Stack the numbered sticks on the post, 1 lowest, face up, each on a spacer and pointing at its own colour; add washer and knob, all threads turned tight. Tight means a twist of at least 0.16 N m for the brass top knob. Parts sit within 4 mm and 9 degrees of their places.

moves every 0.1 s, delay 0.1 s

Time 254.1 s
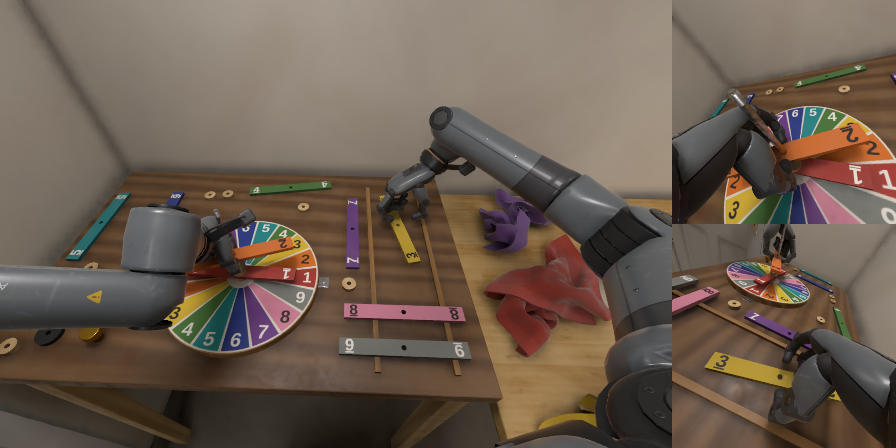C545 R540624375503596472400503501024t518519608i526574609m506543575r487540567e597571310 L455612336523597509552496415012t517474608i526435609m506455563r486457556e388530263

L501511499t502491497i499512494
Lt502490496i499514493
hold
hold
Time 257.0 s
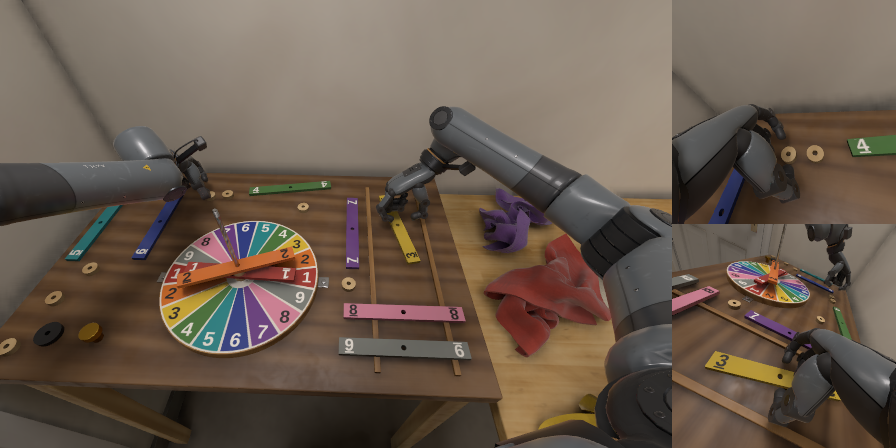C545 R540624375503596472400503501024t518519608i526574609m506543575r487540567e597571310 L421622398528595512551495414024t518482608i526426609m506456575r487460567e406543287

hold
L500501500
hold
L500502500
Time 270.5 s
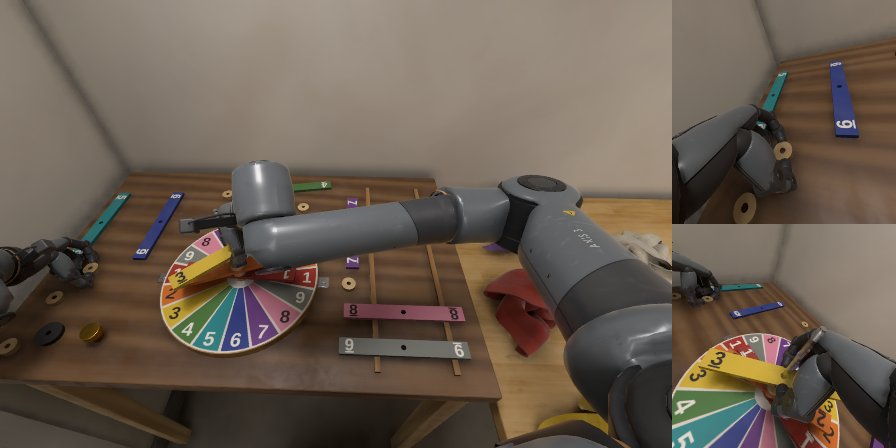C545 R455608336480597485456505590013t518526608i526565609m506545564r486543557e568569323 L374630342528595513551496414011t518473606i526435607m506456571r487460563e378536238

R500514498i499493497m500499500 L500497500t500499500i500502500m500500497r500500497
Ri499494498 L501498500i500501500m500500497
R501500499i500493497r500501499 Lm500500497r500499498
Rt501503499 Lt501497500i500503500m500499498
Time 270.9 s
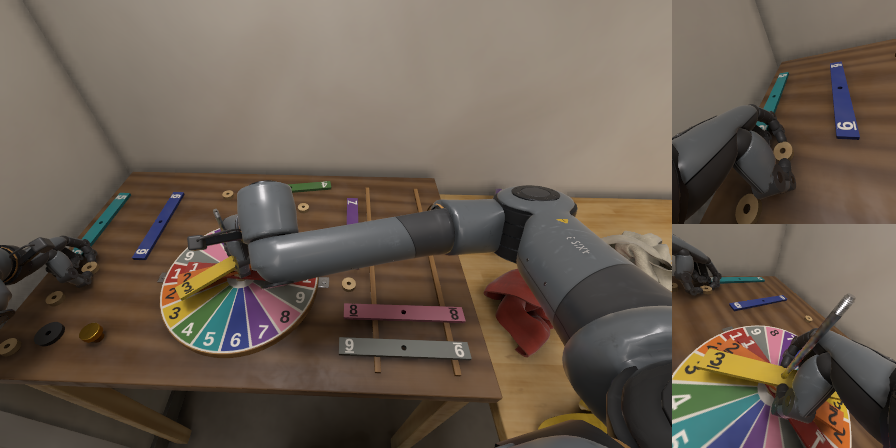C545 R455613336480597485456505590012t517526608i526565610m506544564r487542558e568573322 L374630342528595513551496414011t517473607i526434608m506456567r487460560e378536238

Ri500494497 L500498500r500499499
Rt500501499i500498499r500499501 L501492500500501500500r500499499
Rt500499500i500501500 L502484499i500504499
Rt500498500i500501500 L509476499500502500500
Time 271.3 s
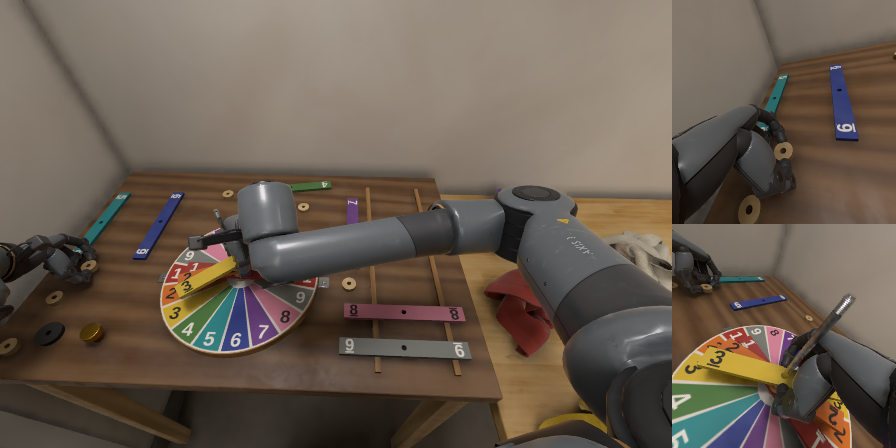C545 R456614336480597485456505590013t517526607i526566610m506544564r487542558e569573322 L374626342528595512550496414011t517472608i526435609m506455566r487458558e378534237

Rt500497500i500502500 L516472499500504500500
Rt500497501i500502500 L525471499500506500500
Rt500494500i501507500m500500502r500500501 L531473499499507500500e502489491
Ri501508499m500500506r500499505 L536475499499508500500e502491493
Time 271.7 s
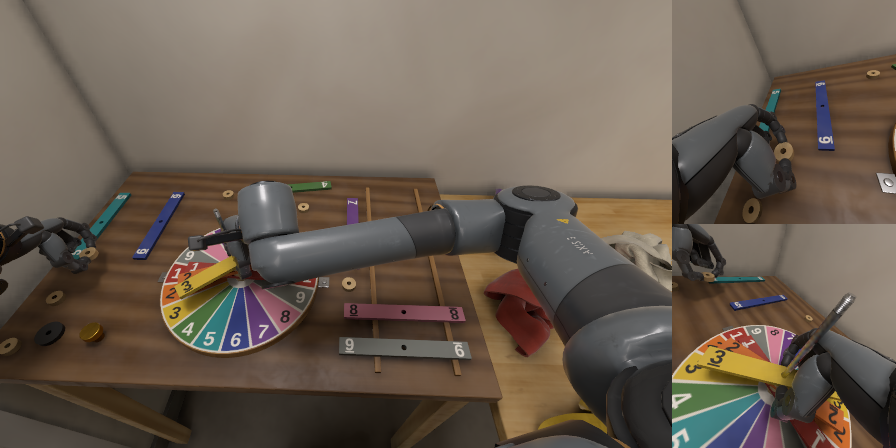C545 R456614336480597484456505590017t517523608i526568610m506544564r487542558e569573322 L383615341529595511545496411011t517473608i526435609m506455566r487458558e379530233

R501498501i500506499r500499505 L540476498500509499500t501496498e502492494
R506492505i500502500m500500506r500499506 L541477498500509499500t501496499
R513485511500501500500m500500505r500499504 L540477498500510500500
R522484523500502500500i500499500m500500504r500499503 L541477498500510500500t501497499
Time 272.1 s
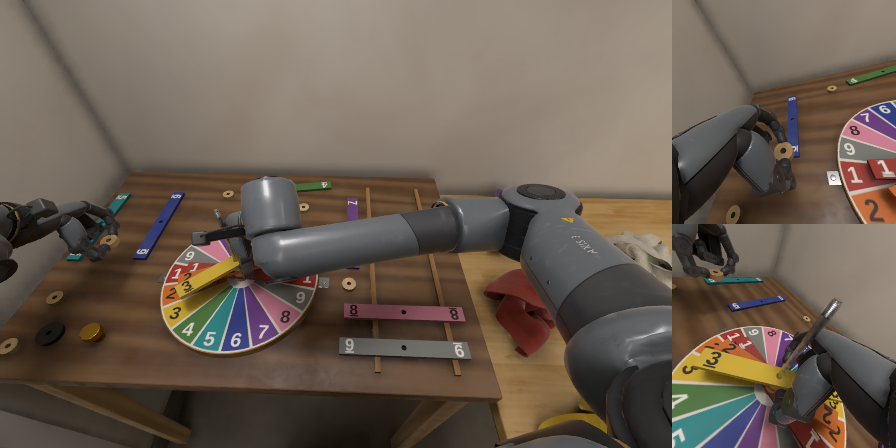C545 R457611338480597485457505590025t517518608i527575609m506544571r487541564e570572322 L400605341530595506532496405011t517472607i526435609m506455566r487458558e380527230

R528485535500504501500m500500503r500500502 L541477499500509500500
R522492546500508501500 L541477499500509499500
R513500553500511500500e500494502 L541477499500510499500t501496499i500504498
R507505556500512500500e491496504 L540478498499510500500t501497499i500503498
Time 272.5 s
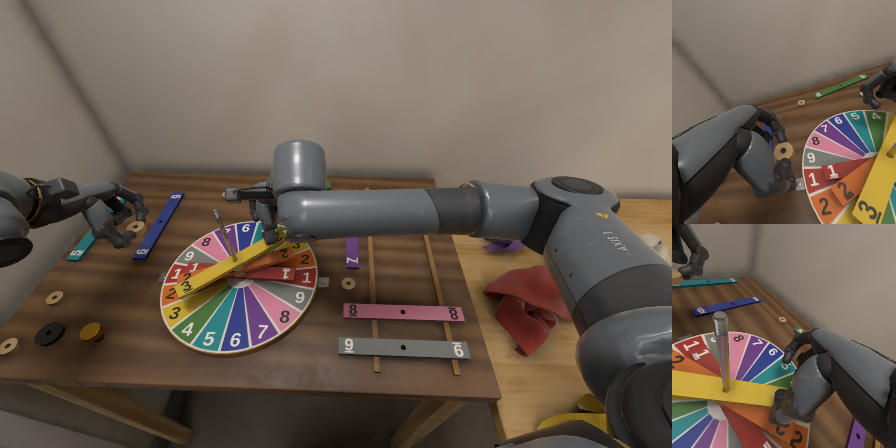C545 R466607355477596486465505594024t517518608i526574609m506544575r487540566e577568321 L417595340531595502518496402011t518473608i526435609m506455566r487458558e380525230

R506509556501513501500e487500504 L539478498499509500500
R507511556501513501500 L540477499500509499500i500503499
R507513554501513501500 L540478498500509499500t500496499i499504499e505488511
R507514554501513501500 L536479498500509500500t500497499i500503499
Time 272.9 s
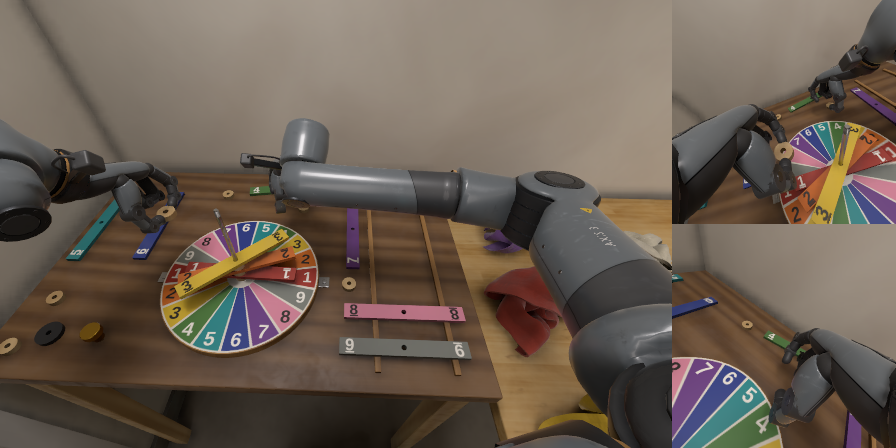C545 R469611382474596491485505599024t517518608i526574609m506544575r487540567e570568323 L437584339531595497502496400011t518473607i526435608m506455566r487458558e382520236

R506515554502513500500 L533481498500508500500
R505517551502512500500 L526485499500506499500
R505520545502511500500 L518489499500504499500
R504521530501508500500 L509494500500502500500
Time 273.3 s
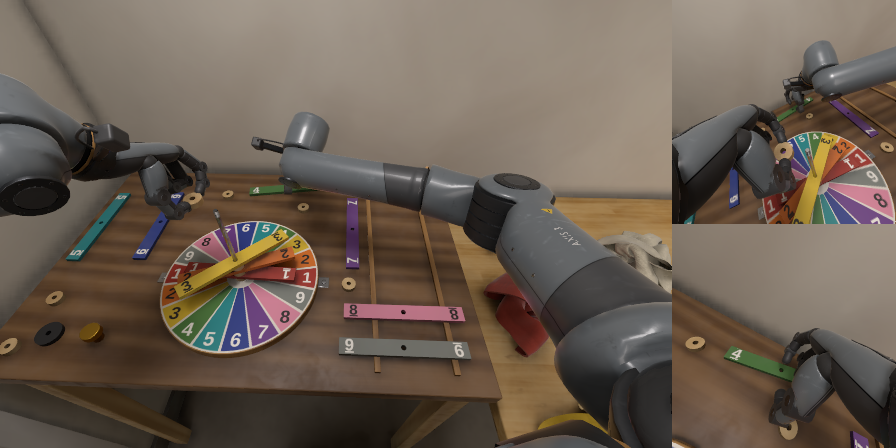C545 R472618402473596496501505600024t517518608i526574609m506544575r487540567e560569324 L448578338531595494493496400011t517473607i526435609m506455566r487458558e384517239

R501519514e487503498 L503498500500501500500
R500512504
R500504500
R500501499
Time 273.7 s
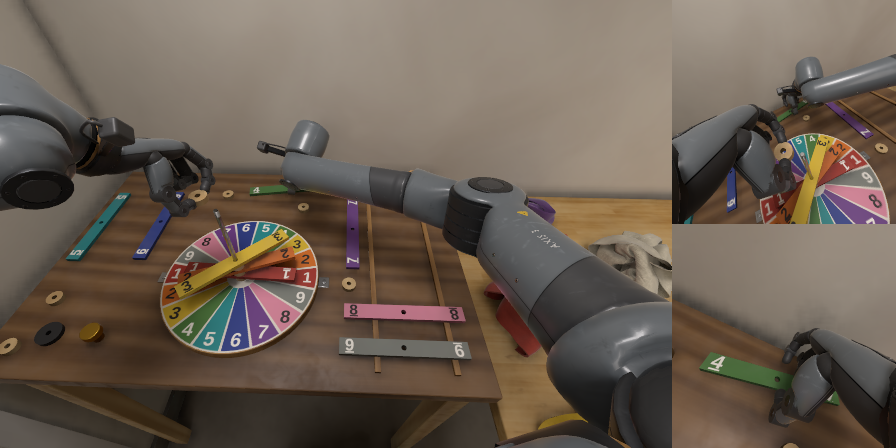C545 R472624408472596497506504600024t517518608i526574609m506544575r487540567e553571324 L450577338531595494492496400011t517473607i526435609m506455566r487458558e384517240

hold
R499501500 L501500500
R498506501501501500500 L506501498
R497511501502502500500 L511503496499500501500
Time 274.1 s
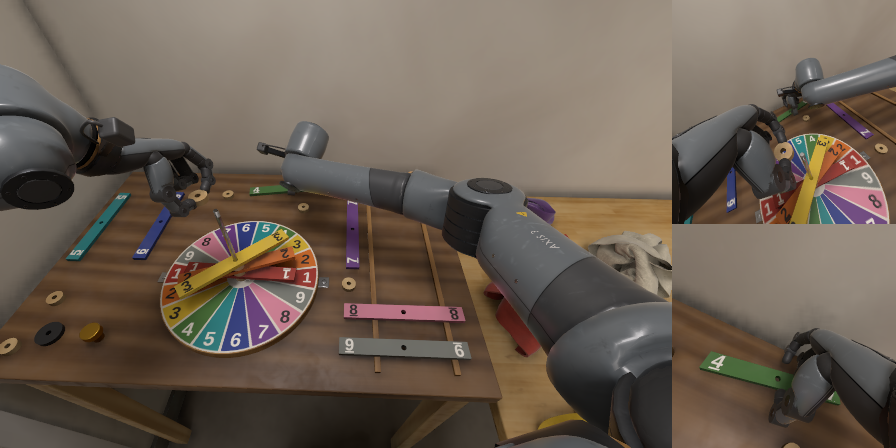C545 R472625408472596498506504600024t517518608i526574609m506544575r487540567e553571324 L450577338531595494492496400011t517473607i526435609m506455566r487458558e384517241

R498514501 L513503496
R498512501 L512503496
R500507500 L508505497
L503506499
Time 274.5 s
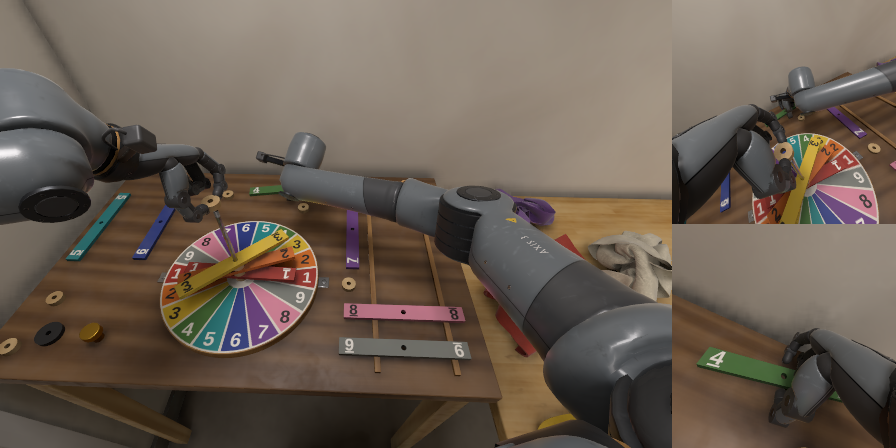C545 R471630409472596500508502600024t517518607i526574609m506544575r487540567e550574323 L455578336530595493492495400011t517473607i526435609m506455566r487458558e385516243

L500506501
R500503500 L499505501
hold
L500501500
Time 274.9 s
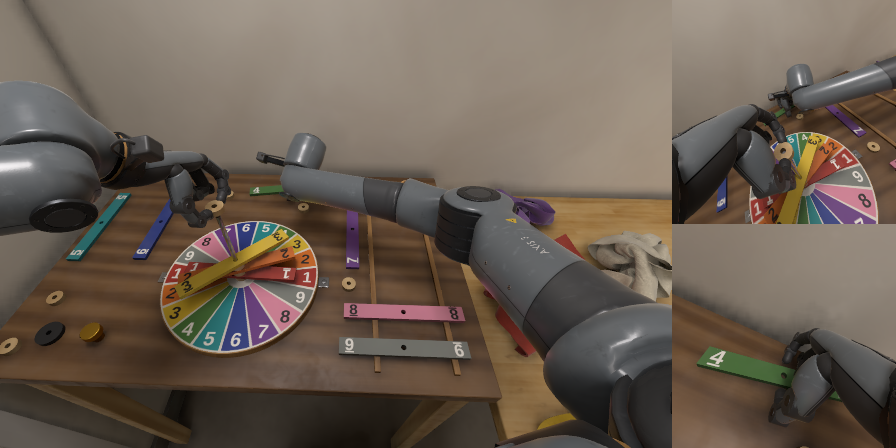C545 R471630409472596500508502600024t517519607i526574609m506544575r487540567e550574323 L456581336530595493492495400011t517473607i526435609m506455566r487458558e385517244

hold
Rt500499501i500501501
Rt500502501i500498501 L500502501
Rt500508501i499492501 L500509501
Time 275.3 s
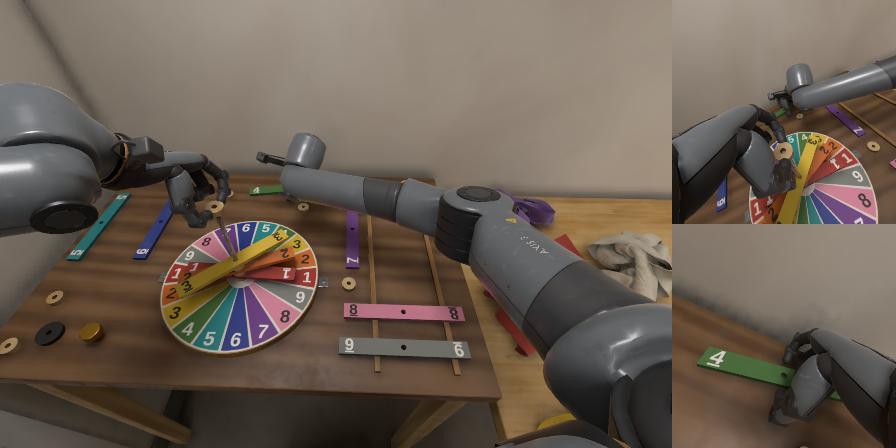C545 R471630409472596500508502600024t517519607i526574609m506544575r487540567e550574323 L456581336530595493492495400011t517473607i526435609m506455566r487458558e385517244

R500503499499499500500t500511500i499488500 L500520500e501502506
Rt500510500i499492500 L500534500500500501500
Rt500507500i500495500 L500545500
Rt500498499i500497498m500500499r500500499 L500550500499501500500t502496499i500505498
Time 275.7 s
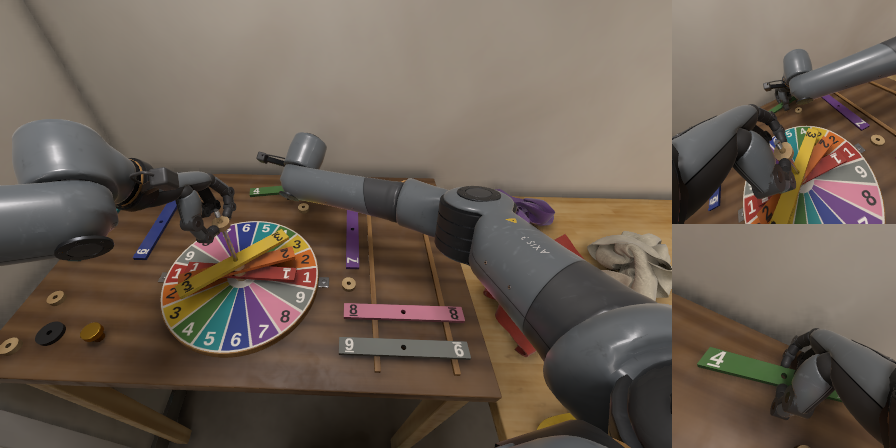C545 R471630409472596499507503600013t517526608i526565610m506544575r487540567e550574323 L456592337529595493492495400011t517472607i526435608m506455566r487458558e385519247

R501503501t501503498i500492496m500500497r500500497 L500549500t502495499i500506498m500500499r500500499
Rt501507497i499488494 L500540499500500500500t502494499i500507497m500500498r500499499
Ri499490495m500500497r500500497 L501527499t501493498i499507497
Rt501511497i499487495m500500497r500500497 L501513499i499508496r500499499
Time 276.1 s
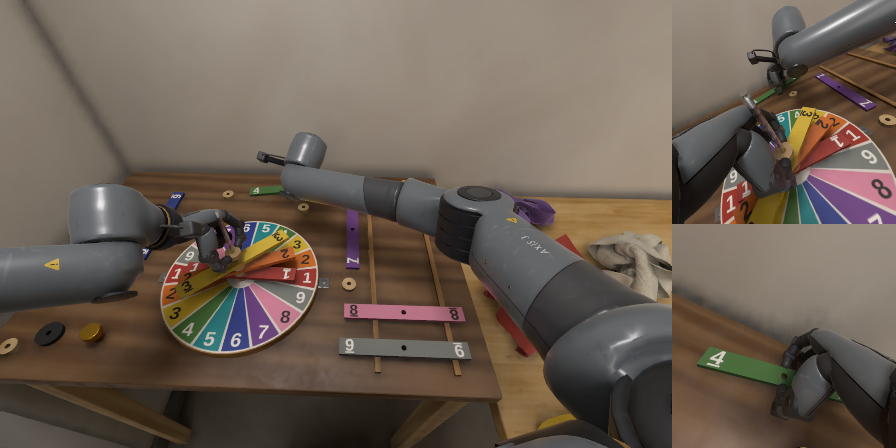C545 R471630409472596499507503600013t518525607i526564609m506544572r487540564e550573323 L456610336529595492492494401010t518472607i526435608m506455564r486457558e384527253

Ri499487494m500500497 L501504499t501493498
Rm500500497r500500497
Rm500500497r500500497
L500500500i499509496
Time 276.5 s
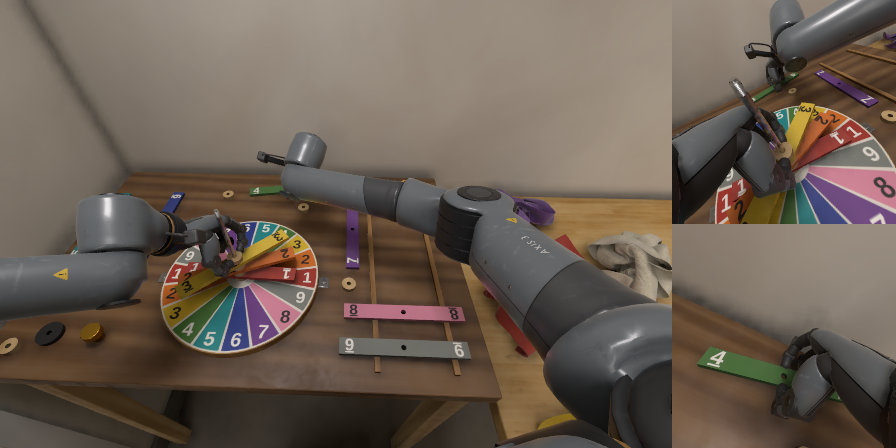C545 R471630409472596499507503600012t518526607i526564609m506544568r487541561e550574323 L456612336529595492492494400010t517471607i526435608m506455564r486457557e383529254

Rm500500497r500501497
hold
hold
Rm500501498r500501499
hold
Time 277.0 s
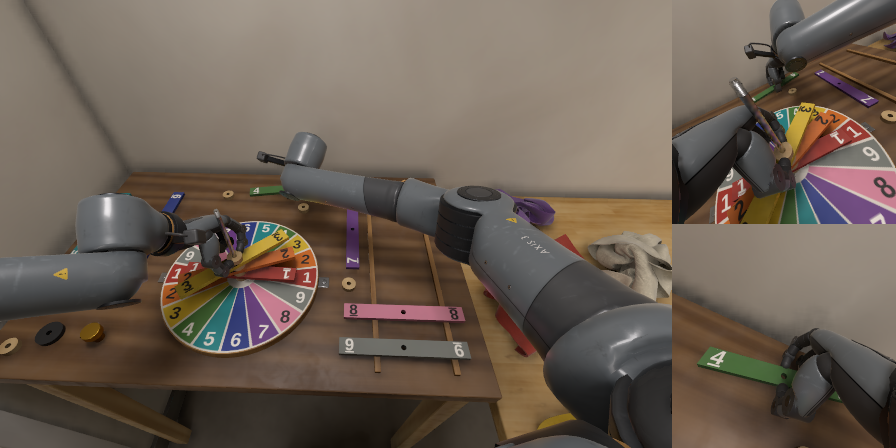C545 R471630409472596499507503600013t518526608i526564609m506545564r486542557e550574323 L456612336529595492492494400010t517472607i526435608m506455564r486457557e383529254

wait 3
Lt501497499i500504498
Lt500501500i500500501
Li500499500
Lt500502500i500498500
Lt500502500i500498499
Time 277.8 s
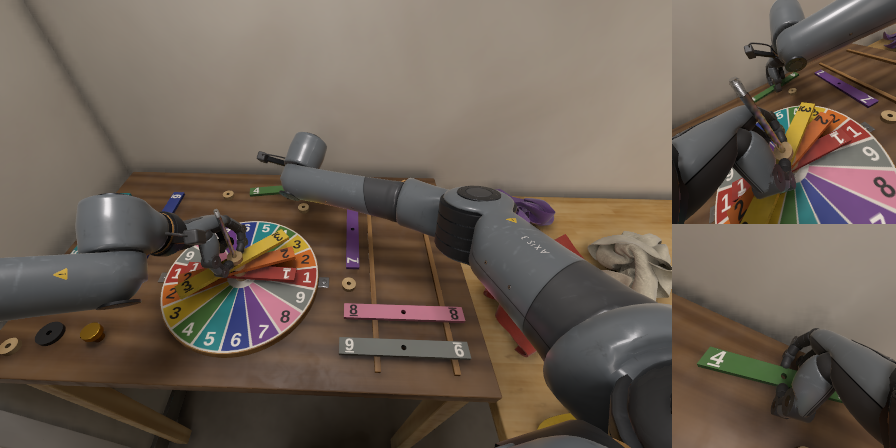C545 R471630409472596499507503600013t518526608i526564609m506545564r486542557e550574323 L456612336529595492492494400011t517473607i526434609m506455564r486457557e383529254

L500500501t500504501i500497500
Lt500507500i500493500m500501504r500502504
Lt500507500m500501507r500501505
Li500496500m500501507r500501505
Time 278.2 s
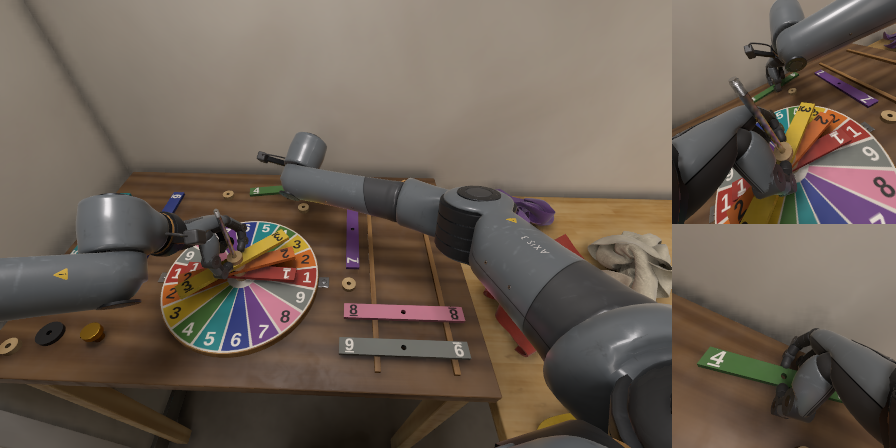C545 R471630409472596499507503600013t518526608i526564609m506545564r486542557e550574323 L456612336529595492492494400017t517477608i526430609m506456565r486457557e383529254

Lm500500506r500501505
Lm500500504r500501505
Lm500500503r500501504
R500501500
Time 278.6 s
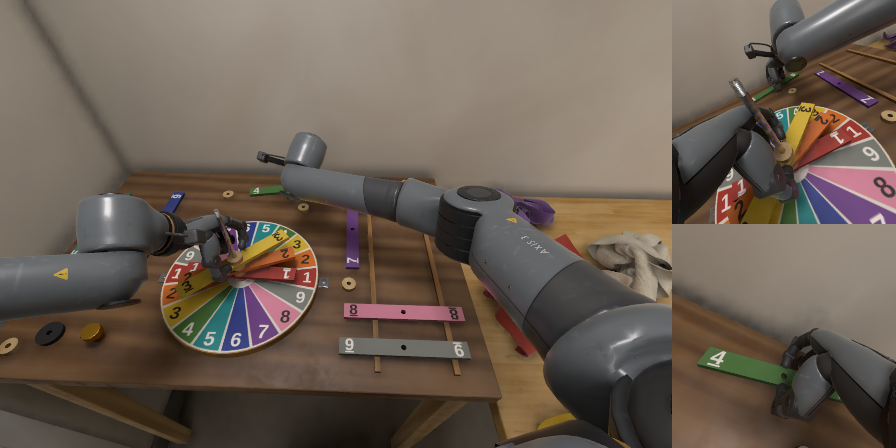C545 R471630409472596499507503600013t518526608i526564609m506545564r486542557e550574323 L456612336529595492492494400024t517481608i526426609m506457573r487459564e383529254

R500498500
R500492499
R500485497500499500500t500509496i499488494r500501500
R499480495500498500500t500505498i499492497m500500499 L495494501
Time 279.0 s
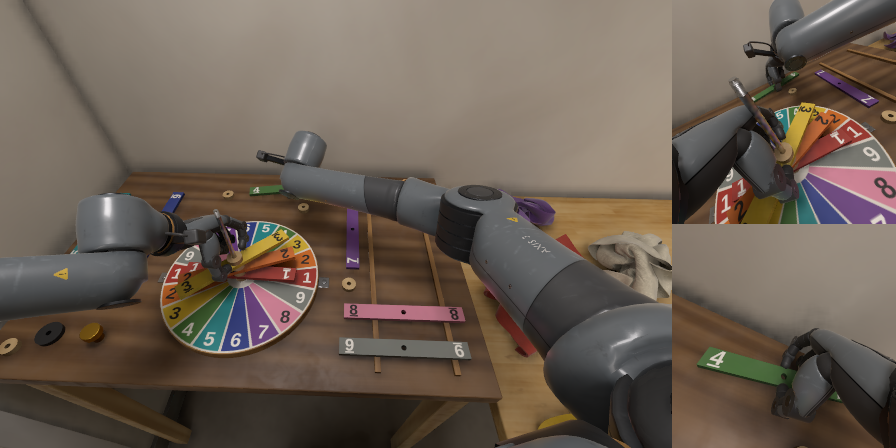C545 R471628408472596499507503600013t517526608i526564609m506545564r486542557e552572323 L456612336529595492492494400024t517481608i526426609m506457574r487460566e383529254

R498477492500497500500t501503498i500493497 L486487503
R496476485500495500500 L471483508500497500500
R493476477500491500500 L457483514500492501500
R492476471500489500500 L451486519501485502500
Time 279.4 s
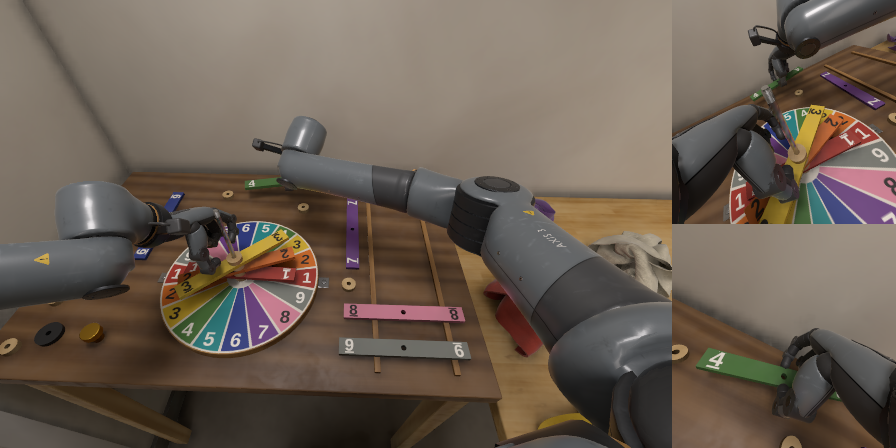C545 R470619405472596498502503600013t517526608i526564610m506545563r486543557e556570324 L449608338529595493494494400024t517481608i526426609m506457574r487460566e383526250

R492476469499488500500t501504498i499491496e519490501 L453492521501477502500
R491477468499488500500t501506497i499490495e517488501 L455496522501473503500
R491478468499488500500t501507497i499489495 L457498523501472503500
R491479468499487500500t501508496i499488494 L458501523501471503500e502501510
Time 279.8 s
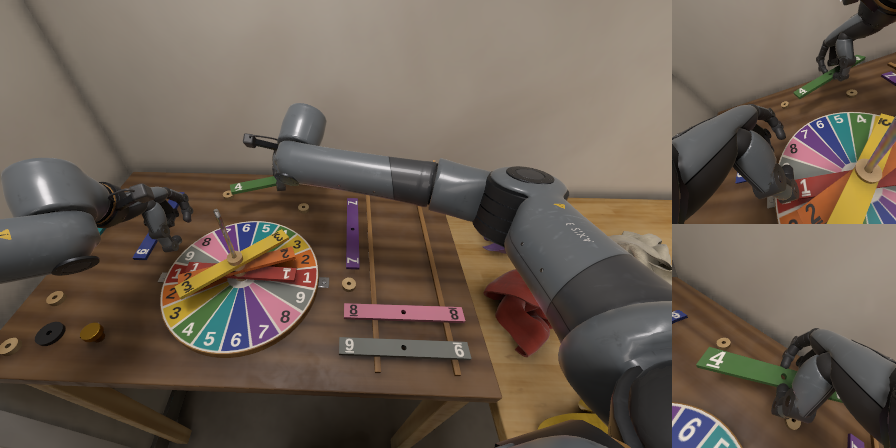C545 R466607389473596493483503598012t517526608i526564610m506545563r486543557e565565325 L425603349527596504530496405024t517481608i526426609m506457574r487460566e382527246

R491478468499487500500t502510496i499487493 L461505521501471504500
R491477468499488500500i499486493 L466513519501471504500
R491478468499488500500 L473525516501472503500
R491478468499488500500t501508496i499488494 L473529515501472503500
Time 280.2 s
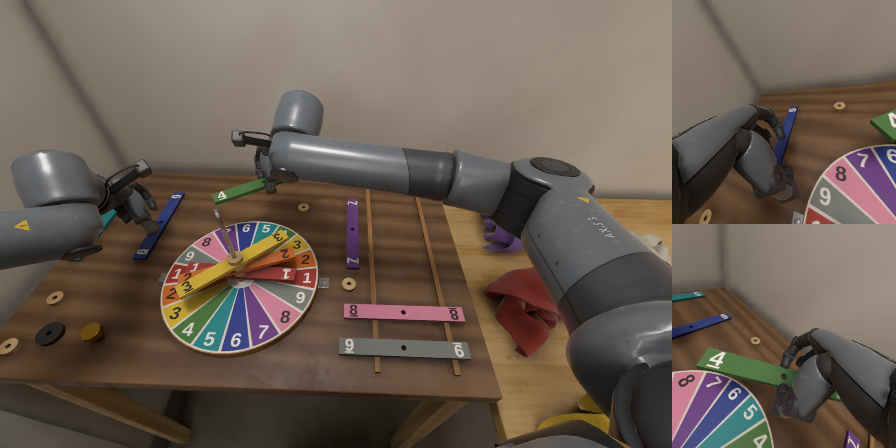C545 R463598375475596488465503593012t517526608i526564610m506545563r486543557e569562325 L409607358518597515568499426024t517481608i526426609m506457574r487460566e383530254

R491478469499488500500t502510496i499487493 L468526515501471502500e510513529
R490478468499487500500 L462519516501471500500e510510525
R491478468500488500500t502508496i499488494 L456511516501472499500e510509522
R491478468500488500500t501507497i499489495 L451506516501472499500e511510522
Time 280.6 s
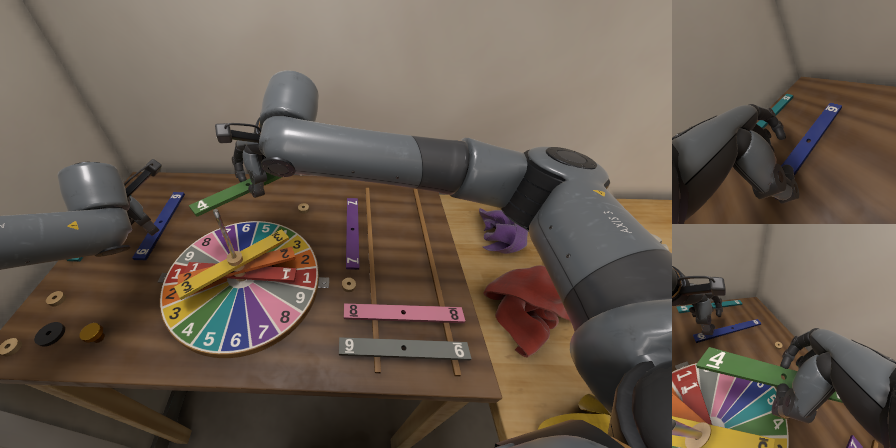C545 R459588360478596483448503585012t517526608i526564610m506545563r486543557e570559325 L393617365510597522592500462024t517481608i526426609m506457574r487460566e387535265

R491478469499488500500t501503498i500493497 L448503516501472499500e512512522
R492480472499489500500 L449502517502473498500e513516523
R493482475499490500500 L454504516502475499500e516518524
R494485479499492500500 L466510512502481500500e516518522
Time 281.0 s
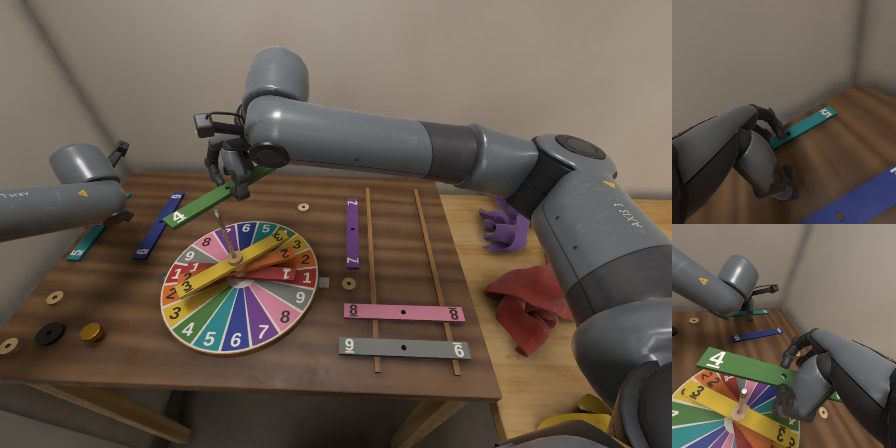C545 R456580349481596480435503576012t517526608i526564610m506545563r486543557e570556325 L373619371504597526600497498024t517481608i526426609m506457574r487460566e391539272

R495489484500494500500 L480517507501489500500
R497492489500496500500 L491516503
L498508500500499501500
hold
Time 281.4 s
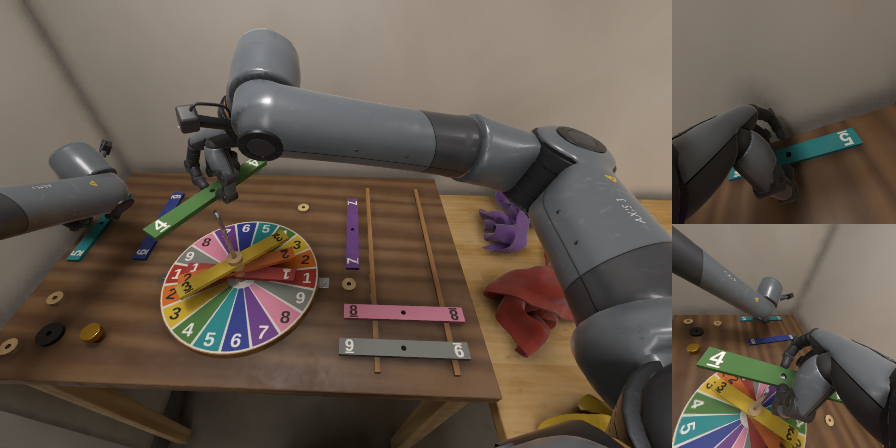C545 R454575341483596478428504570013t517526608i526564610m506545563r486543557e568554326 L363625374500596527598496517024t517481608i526426609m506457574r487460566e397546279

L501500500500500500500
hold
L500500500
R501502497
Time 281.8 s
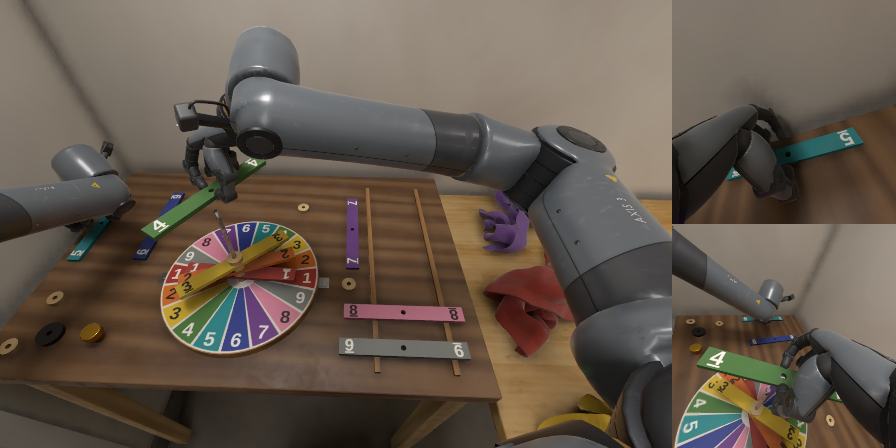C545 R454575341483596478428504569013t517526608i526564610m506545563r486543557e568554326 L363625374499596527598496517024t517481608i526426609m506457574r487460566e397547280

R502504492501500499500
R502505489502500498500
R502505488502500498500
R502505492502500499500
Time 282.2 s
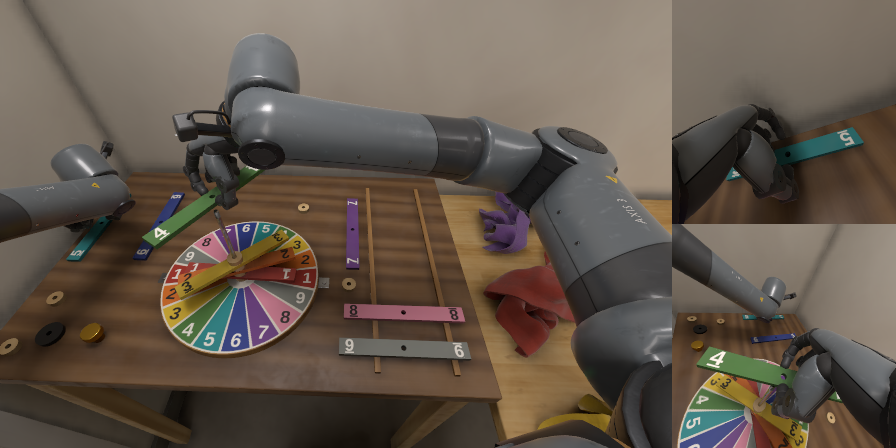C545 R455577338485597479428504569013t517526608i526564610m506545563r486543557e569554326 L363625374499596527598496517024t517481608i526426609m506457574r487460566e397547280

R501506497
R500506500
R500505500
R500503499
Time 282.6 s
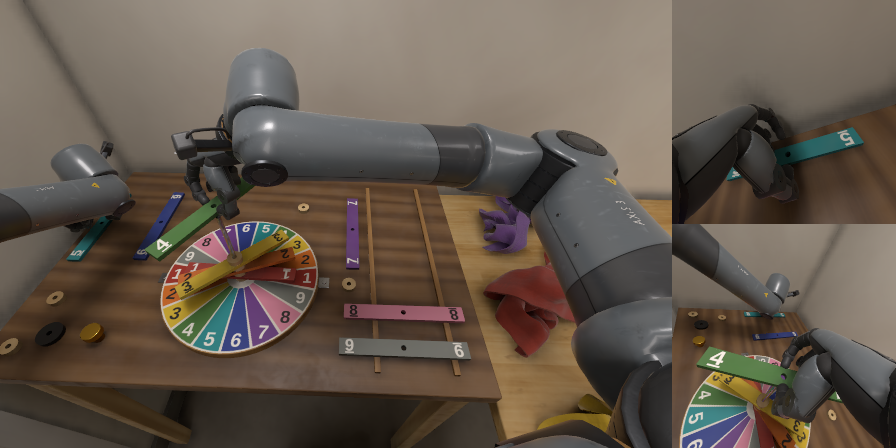C545 R455579336486597481428503570013t517526608i526564610m506545563r486543557e569555326 L363625374499596527598496517024t517481608i526426609m506457574r487460566e397547280

R500502499
hold
hold
R500501500
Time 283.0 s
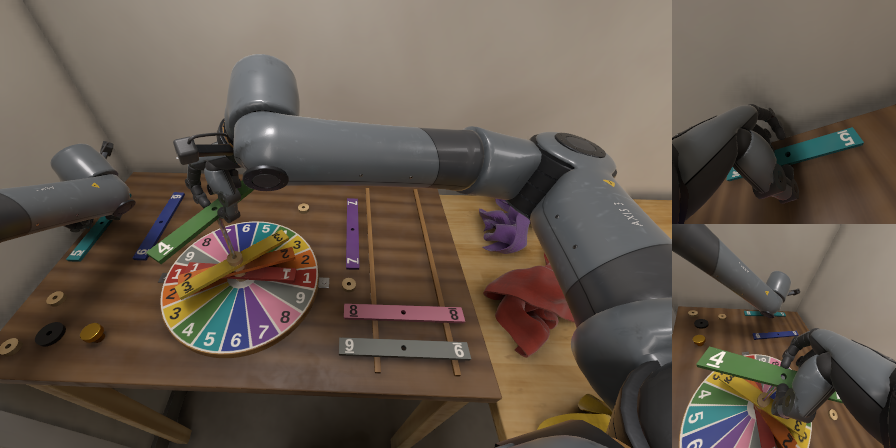C545 R455580336486597481428503570013t517526608i526564610m506545563r486543557e570556325 L363625374499596527598496517024t517481608i526426609m506457574r487460566e397547280

R500508500
R501517500
R501530499e503511498
R501543499t501504498i499492496
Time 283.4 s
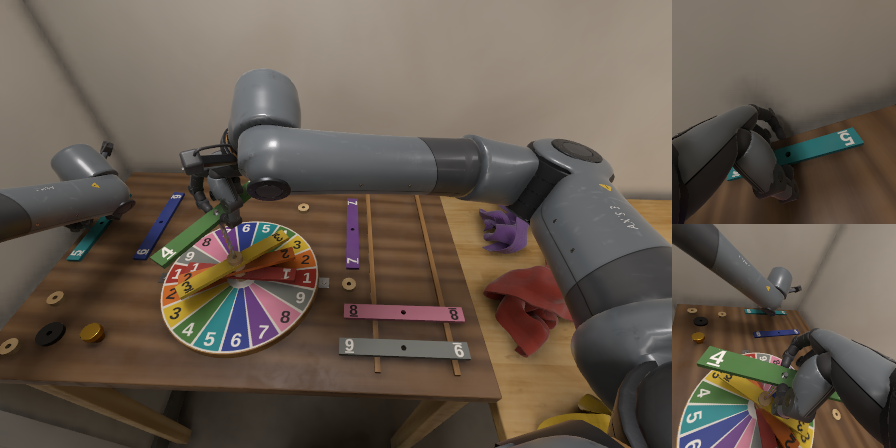C545 R455588336486597481428503570012t517526608i526564610m506545563r486543557e570559325 L363625375499596528598496517024t517481608i526426609m506457574r487460566e397547280

R500547500t501503499i499492497
R500545499
R501535498
R501524499
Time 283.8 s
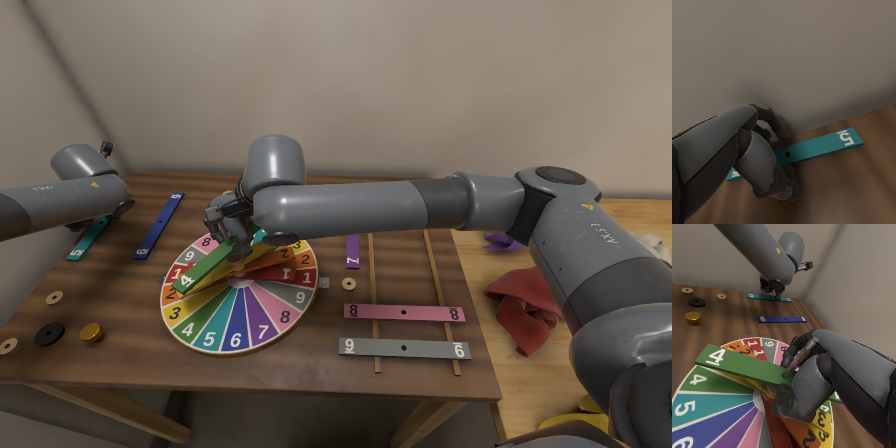C545 R455606336485597481428503570013t517526608i526564610m506545563r486543557e572568323 L363625374499596527598496517024t517481608i526426609m506457574r487460566e397547280

R500512499t501505498i499491496
R500504499t501506497i499490495m500500501
Rt501505498i499491496
Rt502503498i500493496
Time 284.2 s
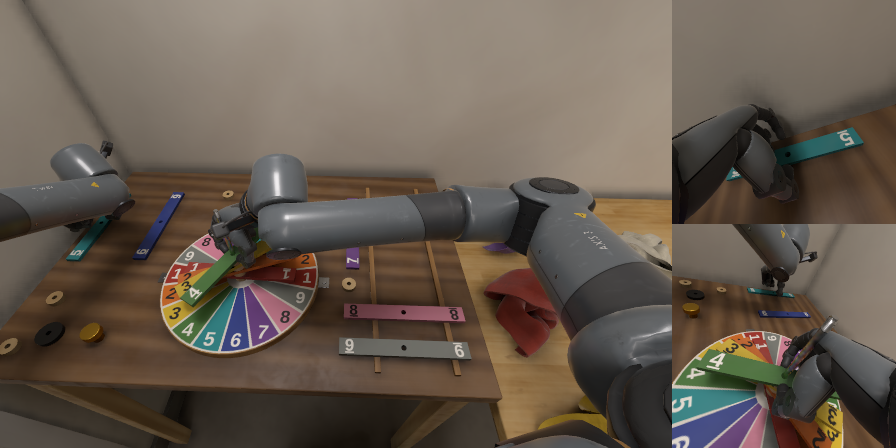C545 R455609336485597481428503570012t517526608i526564610m506545563r486543557e572569322 L363625374499596527598496517024t517481608i526426609m506457574r487460566e397547280

Rt501502499i499494497
Rt501501499i500498499
Rt500499500i500500501
Rt500498500i500501500
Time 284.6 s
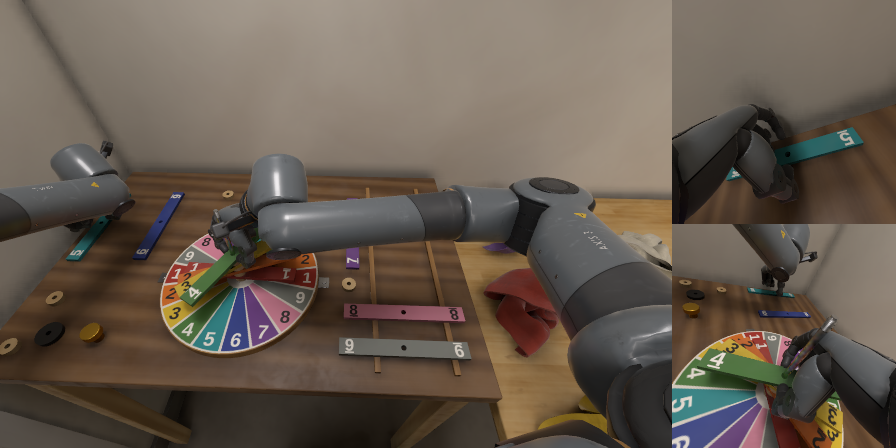C545 R455609336485597481428503570013t517526608i526566610m506545564r486543557e572569322 L363625374499596527598496517024t517481608i526426609m506457574r487460566e397547280

Rt500497500i500501500
Rt500497500i500502499
Rt500495500i501507499m500499501r500499501
Rt500495500i501509499m500499505r500499505
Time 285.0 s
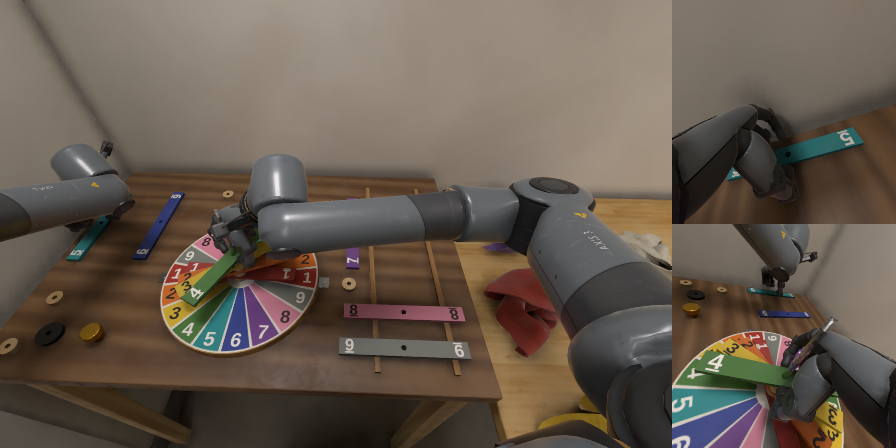C545 R455609336485597481428503570017t517523608i526567610m506545564r486543557e572569322 L363625374499596527598496517024t517481608i526426609m506457574r487460566e397547280

R501499501i501506500m500498507
R505492507m500499507r500499505
R510485513m500500506r500499505
R520483520499497500500t501500500m500501504
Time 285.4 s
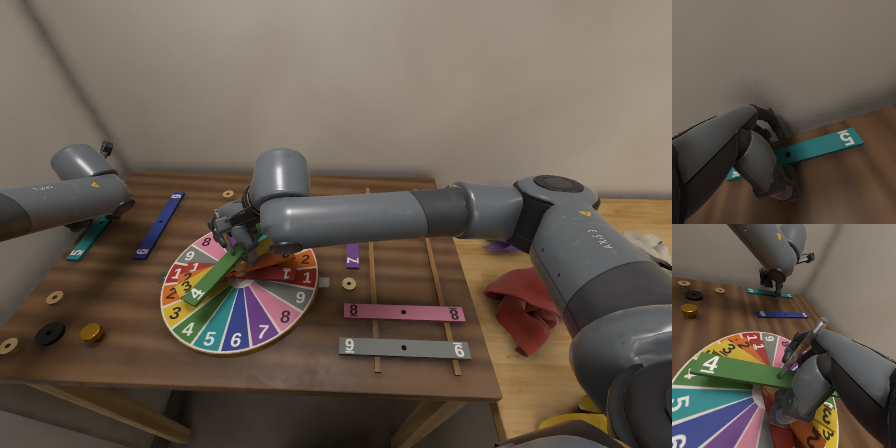C545 R457607338486597481428503570024t517518608i526575609m506543571r487542562e573569322 L363625374499596527598496517024t517481608i526426609m506457574r487460566e397547280

R530484524499492500500r500499504
R536491514499485501500e531483492
R537499499499478501500m500500501
R536505491499475501500
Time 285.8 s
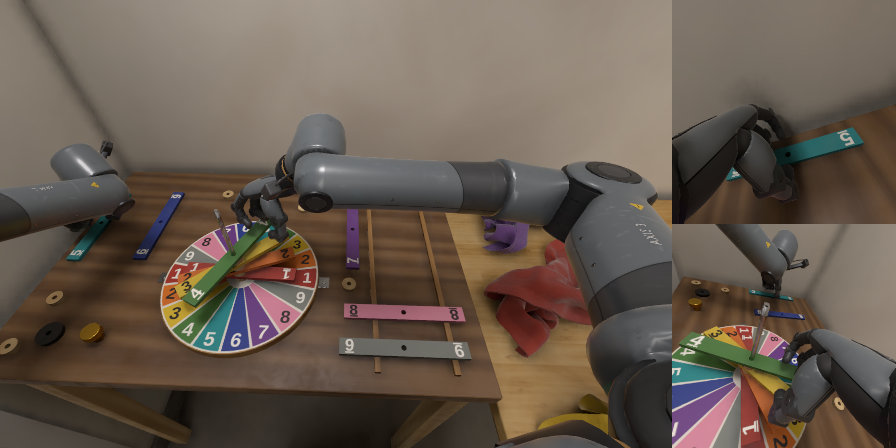C545 R472602344490597477415503552025t517518608i526575609m506544574r487540567e586561319 L363625374499596527598496517024t517481608i526426609m506457574r487460566e397547280

R535508490498475500500
R534512490498475500500
R534514491498474500500
R534515491498474500500
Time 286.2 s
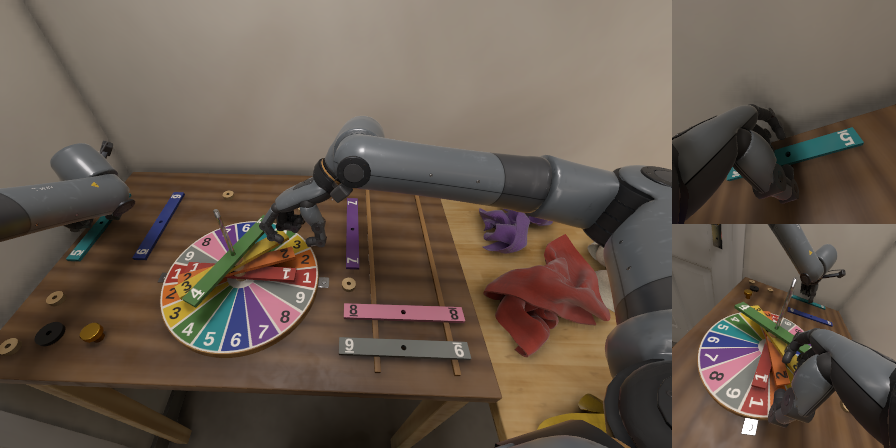C545 R487607340499596473401503517025t517518608i526575609m506544575r487540567e594561315 L363625374499596527598496517024t517481608i526426609m506457574r487460566e397547280

R533516490498474500500
R533517490498474499500
R533518490498475499500
R530520490498477499500
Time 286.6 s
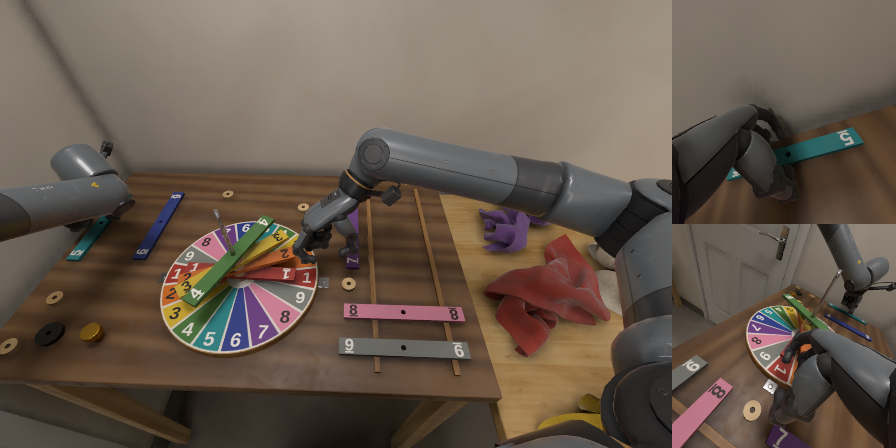C545 R500613337508596473402503483025t517518608i526575609m506544575r487540567e597563313 L363625374499596527598496517024t517481608i526426609m506457574r487460566e397547280

R525521492498480498500
R516522494499487498500
R508521497499494499500
R503513499
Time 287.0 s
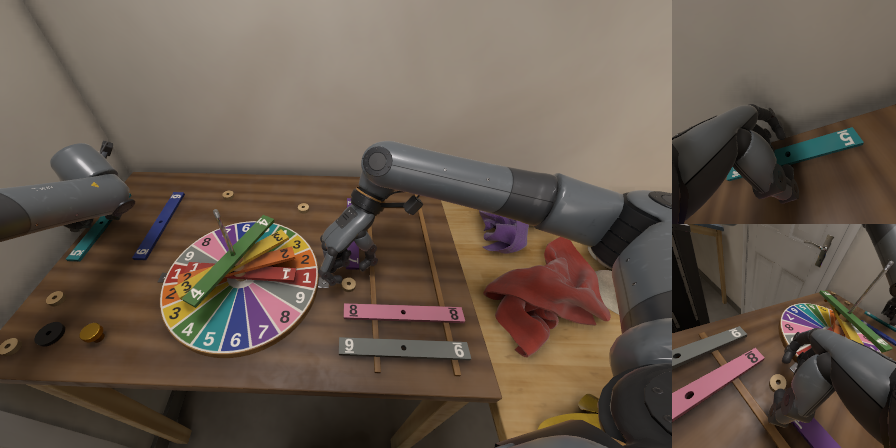C545 R510622334515595474409504459025t517518608i526574609m506544575r487540567e597566311 L363625374499596527598496517024t517481608i526426609m506457574r487460566e397547280

hold
R500500500
hold
R499501499
R497506498501499500500
R494511498
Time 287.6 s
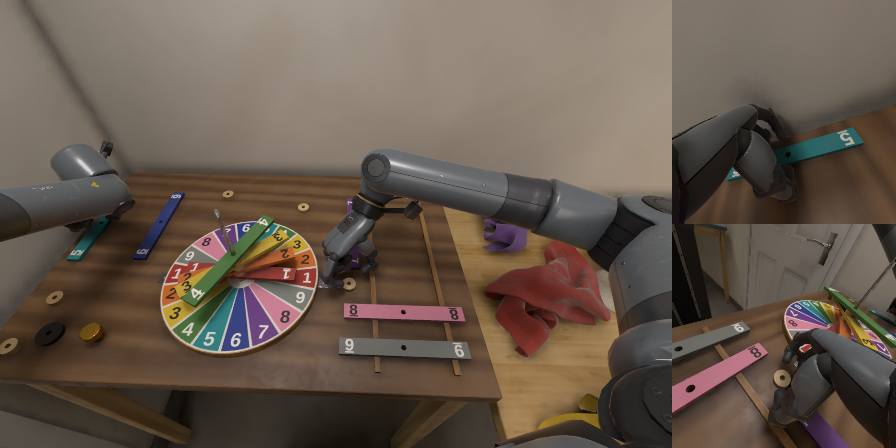C545 R510624334516595473409504459025t517518608i526574609m506544575r487540567e597568311 L363625374499596527598496517024t517481608i526426609m506457574r487460566e397547280

R495514498
R498513499e497503501
R500508500
hold
